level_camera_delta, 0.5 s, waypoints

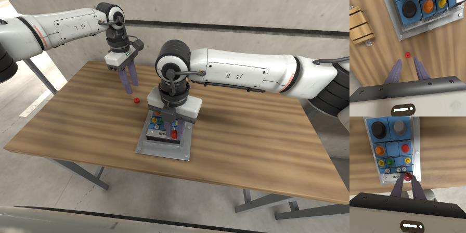R -1 404 248, 0 100 0, 93 0 -38, 27. L -184 400 482, 1 100 0, -32 0 -95, 43. Base. Head 5 52. Camera 491, 0 78 62, 100 0 0

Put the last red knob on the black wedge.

R500500500500514500491 L500500500 B500500500
